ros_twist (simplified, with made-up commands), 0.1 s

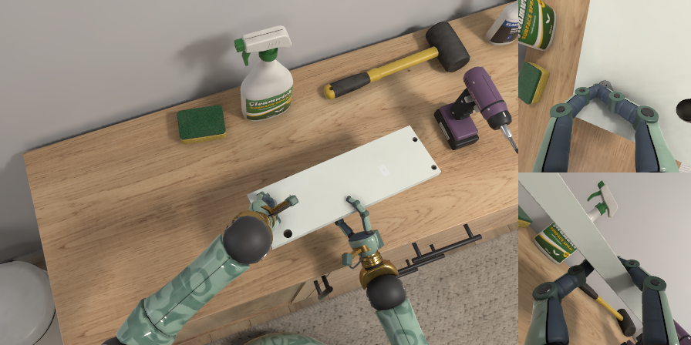R 379 -208 127, 94 10 32, -22 -54 81, 12, tips 0 -13 95, 0 10 97. L 417 -83 139, 43 -39 -82, -90 -22 -37, 0, tips 0 -1 93, 0 -6 98. Camera 201 19 970, 32 -11 -94, -33 -94 0

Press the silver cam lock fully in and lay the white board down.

right_twist: {linear: {x: -0.003, y: -0.010, z: -0.001}, angular: {x: -0.41, y: 0.14, z: 0.00}}
right_gripper: {position: 0.000}
right_thumb: {thumb_x: 0.000, thumb_y: 0.000, thumb_z: 0.000}
right_index: {index_x: 0.000, index_y: 0.000, index_z: 0.000}
left_twist: {linear: {x: -0.003, y: -0.011, z: 0.000}, angular: {x: 0.00, y: 0.00, z: 0.00}}
left_gripper: {position: 0.000}
left_thumb: {thumb_x: 0.000, thumb_y: 0.050, thumb_z: 0.020}
left_index: {index_x: 0.000, index_y: -0.080, index_z: 0.040}
